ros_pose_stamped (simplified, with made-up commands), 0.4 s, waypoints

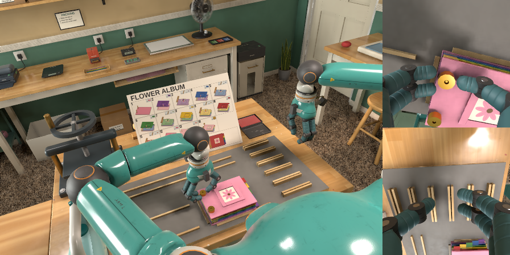R 430 -292 1028, 1 1 -100, -100 1 -1, 30, tips 0 -24 145, 12 23 146, -12 23 147. L 408 82 934, 1 -1 -100, 18 -98 1, 24, tips 0 21 130, 12 -19 131, -12 -19 130. Base. Camera -157 262 1638, 78 -23 -59, -35 -93 -10
right_pose: {position: {x: 0.4305, y: -0.2920, z: 1.0285}, orientation: {x: -0.702, y: 0.712, z: -0.001, w: 0.007}}
right_gripper: {position: 0.0296}
right_thumb: {thumb_x: 0.0000, thumb_y: -0.0238, thumb_z: 0.1449}
right_index: {index_x: 0.0115, index_y: 0.0225, index_z: 0.1462}
right_middle: {middle_x: -0.0115, middle_y: 0.0231, middle_z: 0.1469}
left_pose: {position: {x: 0.4083, y: 0.0819, z: 0.9342}, orientation: {x: 0.996, y: 0.092, z: 0.003, w: 0.004}}
left_gripper: {position: 0.0237}
left_thumb: {thumb_x: 0.0000, thumb_y: 0.0213, thumb_z: 0.1296}
left_index: {index_x: 0.0115, index_y: -0.0195, index_z: 0.1314}
left_middle: {middle_x: -0.0115, middle_y: -0.0195, middle_z: 0.1298}
base: {forward: 0.0000, left: 0.0000, turn_left: 0.000}

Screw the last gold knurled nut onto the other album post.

right_pose: {position: {x: 0.4301, y: -0.2920, z: 1.0287}, orientation: {x: -0.702, y: 0.712, z: -0.001, w: 0.007}}
right_gripper: {position: 0.0298}
right_thumb: {thumb_x: 0.0000, thumb_y: -0.0239, thumb_z: 0.1449}
right_index: {index_x: 0.0115, index_y: 0.0229, index_z: 0.1463}
right_middle: {middle_x: -0.0115, middle_y: 0.0232, middle_z: 0.1470}
left_gripper: {position: 0.0215}
left_thumb: {thumb_x: 0.0000, thumb_y: 0.0196, thumb_z: 0.1295}
left_index: {index_x: 0.0115, index_y: -0.0186, index_z: 0.1304}
left_middle: {middle_x: -0.0115, middle_y: -0.0186, middle_z: 0.1303}
base: {forward: -0.0001, left: 0.0000, turn_left: 0.000}
